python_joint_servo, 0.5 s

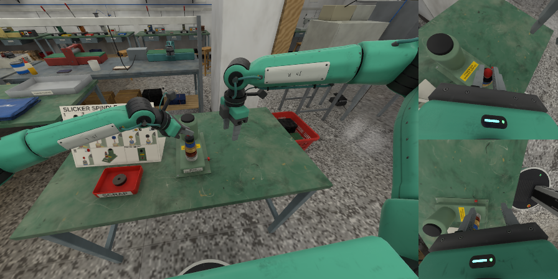R joints 119 37 -113 108 -69 79 141, 540 -157 256, 0 0 -100, -97 -23 0, 60. L joints 85 37 -83 110 -103 50 13, 604 -1 224, 33 -63 -70, -89 -46 0, 20. Torso joints 632. Base. Head -9 43. Camera 138 -13 608, 72 -11 -68, -15 -99 0
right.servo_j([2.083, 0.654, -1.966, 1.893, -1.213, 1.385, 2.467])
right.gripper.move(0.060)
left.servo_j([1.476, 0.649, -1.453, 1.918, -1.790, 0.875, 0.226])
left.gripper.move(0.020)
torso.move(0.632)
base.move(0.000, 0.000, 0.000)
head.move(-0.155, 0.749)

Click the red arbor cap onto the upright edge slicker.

right.servo_j([2.080, 0.652, -1.967, 1.889, -1.213, 1.385, 2.465])
left.servo_j([1.449, 0.650, -1.469, 1.912, -1.817, 0.851, 0.220])
left.gripper.move(0.000)
